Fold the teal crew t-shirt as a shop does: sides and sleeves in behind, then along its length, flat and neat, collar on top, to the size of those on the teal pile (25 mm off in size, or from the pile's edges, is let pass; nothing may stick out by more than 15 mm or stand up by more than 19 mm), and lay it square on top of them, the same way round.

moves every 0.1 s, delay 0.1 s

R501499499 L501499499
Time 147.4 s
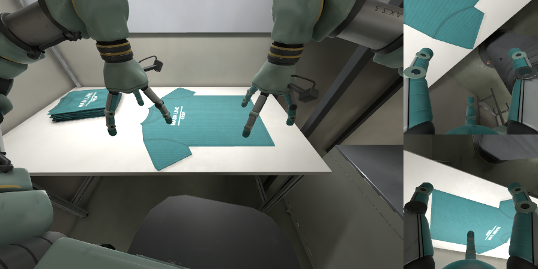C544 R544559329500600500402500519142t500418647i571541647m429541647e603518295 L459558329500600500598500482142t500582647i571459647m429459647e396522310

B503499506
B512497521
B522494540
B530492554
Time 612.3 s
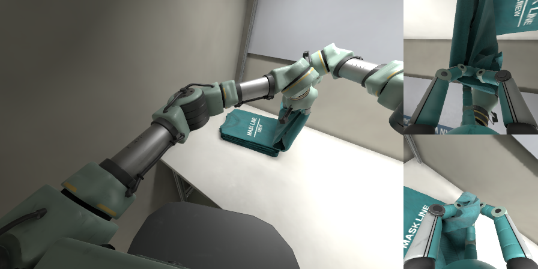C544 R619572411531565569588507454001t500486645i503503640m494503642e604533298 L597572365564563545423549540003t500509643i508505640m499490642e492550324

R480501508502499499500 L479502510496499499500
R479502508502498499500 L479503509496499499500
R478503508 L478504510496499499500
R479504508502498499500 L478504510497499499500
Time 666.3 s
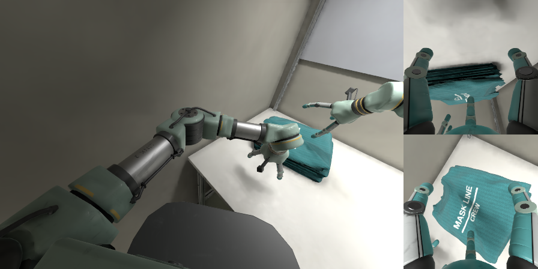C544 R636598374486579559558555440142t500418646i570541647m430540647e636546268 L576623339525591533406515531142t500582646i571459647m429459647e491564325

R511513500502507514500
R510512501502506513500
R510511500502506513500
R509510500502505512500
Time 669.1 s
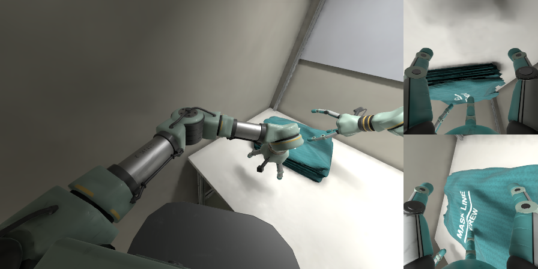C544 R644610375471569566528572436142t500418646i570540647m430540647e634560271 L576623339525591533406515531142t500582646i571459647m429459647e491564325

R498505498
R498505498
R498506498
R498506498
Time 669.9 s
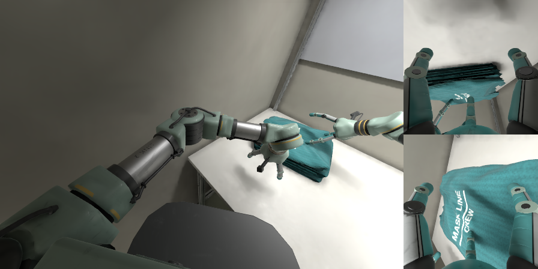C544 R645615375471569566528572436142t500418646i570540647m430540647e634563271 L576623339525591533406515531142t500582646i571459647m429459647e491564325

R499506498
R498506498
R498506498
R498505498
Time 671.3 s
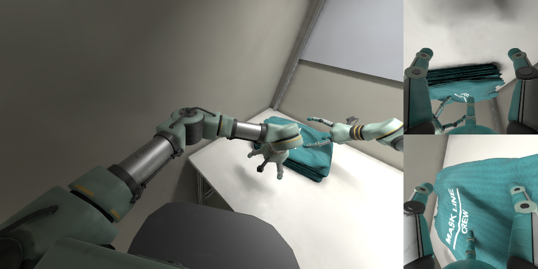C544 R645621375471569566528572436142t500418646i570540647m430540647e633566272 L576623339525591533406515531142t500582646i571459647m429459647e491564325

Rm500502500
R498499498
hold
Rm501502500
R499497498
R499495498i500502500m501502500
R499491498
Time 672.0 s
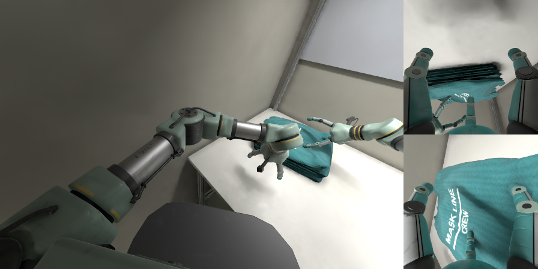C544 R645620375471569566528572436142t500418646i570540646m430540646e633566272 L576623339525591533406515531142t500582646i571459647m429459647e491564325

R498487498
R498482498
R498478498
R497476499i500499500m500499500
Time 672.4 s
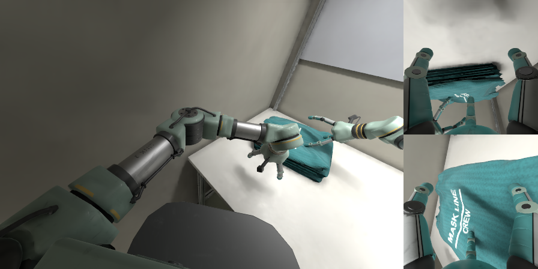C544 R645617374471569566528572436142t500418646i570542646m430542646e634564271 L576623339525591533406515531142t500582646i571459647m429459647e491564325

R498475499
R498477499
R498479498
R498485498
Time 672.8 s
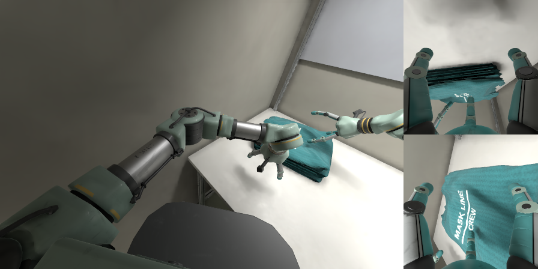C544 R645609374471569566528572436142t500418646i570541647m430541646e634560270 L576623339525591533406515531142t500582646i571459647m429459647e491564325

hold
hold
hold
R493498502
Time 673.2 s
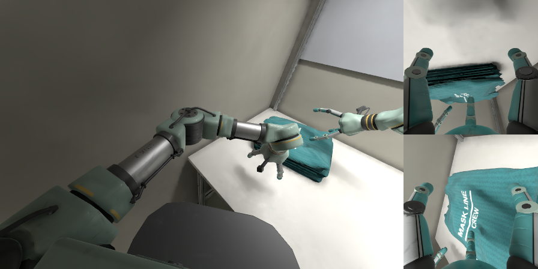C544 R645607374471569566528572436142t500418646i570541646m430541646e635559270 L576623339525591533406515530142t500582646i571459647m429459647e491564325

R489498507
R483499512
R481499516500501499500
R477500518e487498520
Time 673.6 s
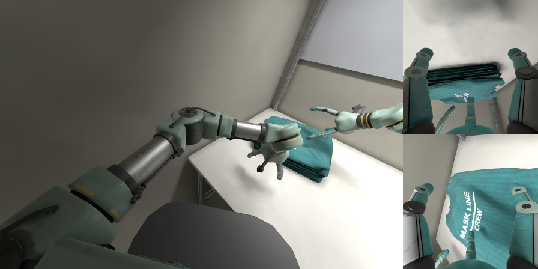C544 R641607378471569566527572436142t500418646i570541646m430541646e633559273 L576623339525591533406515531142t500582646i571459647m429459647e491564325

R475500521e485498524
R473500522
R472500524500500500500
R471499524
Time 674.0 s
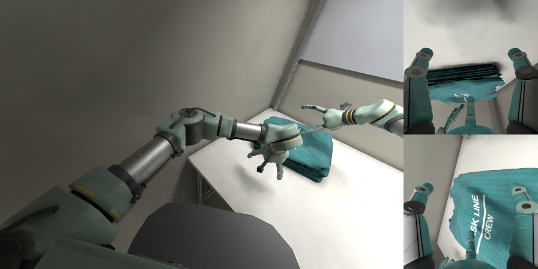C544 R632607387472570566527572436142t500418646i570541646m430541646e629558279 L576623339525591533406515531142t500582646i571459647m429459647e491564325

R472498523
R474500520
R477500518
R480499515
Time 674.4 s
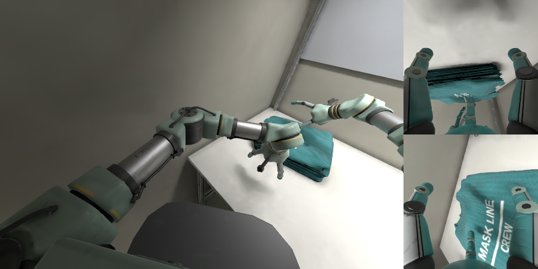C544 R624608394471570566528572436142t500418646i570541646m430541646e623558286 L576622339525591533406515531142t500582646i571459647m429459647e491563325

R483499512
R488498507
hold
R497498499
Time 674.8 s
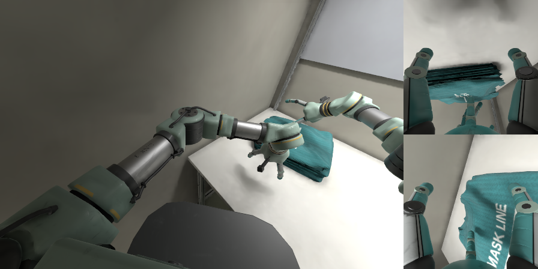C544 R621608397472570566527572436142t500418646i570541646m430541646e619558290 L576622339525591533406515531142t500582646i571459647m429459647e491563324

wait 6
R498498497
hold
hold
hold
R497498497
R497500497
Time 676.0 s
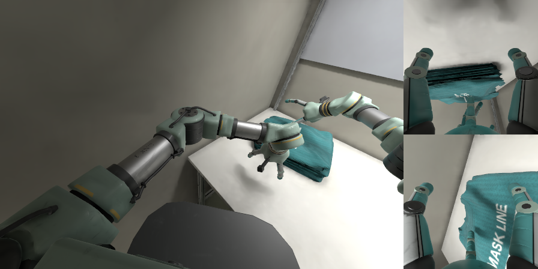C544 R621608397471570566527572436142t500418646i570541646m430541646e619559290 L576622339525591533406515531142t500582646i571459647m429459647e491563324

R497503496
R497505496
R497505496
R497505496
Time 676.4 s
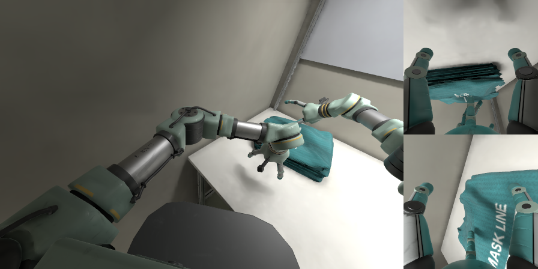C544 R621610397472570566527572436142t500418646i570541646m430541646e619559289 L576622339525591533406515531142t500582646i571459647m429459647e491563325

R497505497
R497505497
R497505497
R497505497
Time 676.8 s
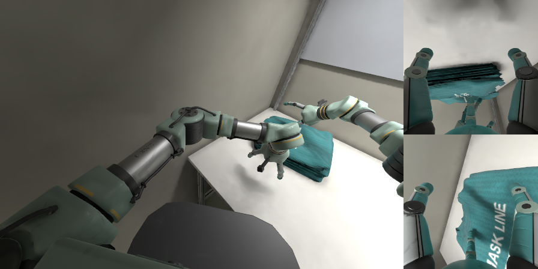C544 R621613396471570566528572436142t500418646i570541646m430541646e620561289 L576622339525591533406515531142t500582646i571459647m429459647e491563324

R497505496
R497505496
R497505496
R497505497
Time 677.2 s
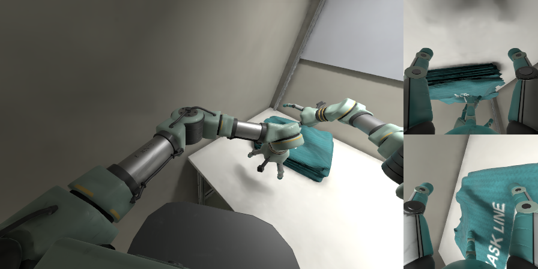C544 R621615396471570566527572436142t500418646i570541646m430541646e620562289 L576622339525591533406515531142t500582646i571459647m429459647e491563325

R497505497
R497505497
R497506497
R497506497
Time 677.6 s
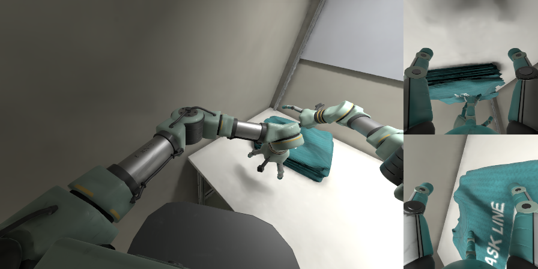C544 R620617396472570566528572436142t500418646i570540646m430541646e620563289 L576622339525591533406515531142t500582646i571459647m429459647e491563325

R497506497
R497504497
hold
Ri499502500
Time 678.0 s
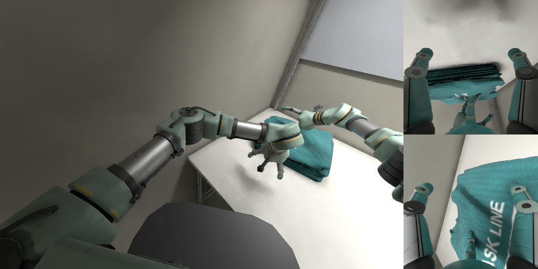C544 R620619396472570566528572436142t500418646i571539647m430541646e620565289 L576622339525591533406515531142t500582646i571459647m429459647e491563325

Rm499500500
hold
Ri499503500
hold
R498495497
R498491497
R498486498
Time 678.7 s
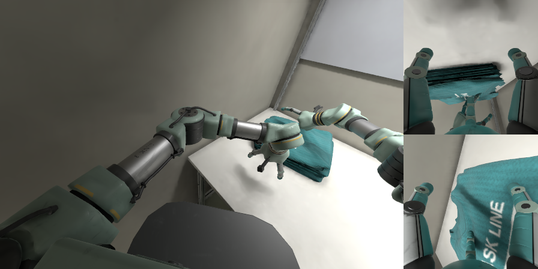C544 R620619395472570566528572436142t500418646i570540647m430540647e620564288 L576622339525591533406515531142t500582646i571459647m429459647e491563325

R498480498i500502500
R498476498
R498473497t500503500i499499500m502499500
R498476495500499499500t500508502i492494503m509495503
